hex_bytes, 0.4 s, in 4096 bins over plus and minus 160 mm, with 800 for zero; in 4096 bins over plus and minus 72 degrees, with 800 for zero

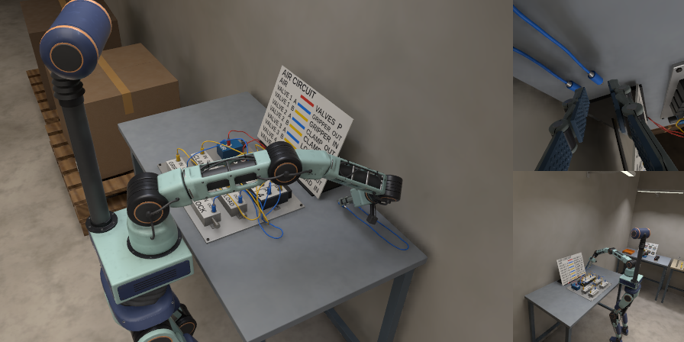R 325 1111 1285, -24 72 64, -94 -1 -35, 30. Base. Camera 1161, 0 61 79, 100 -1 0

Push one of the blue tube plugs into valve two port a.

8577F19BC7F77657F3C90800800800
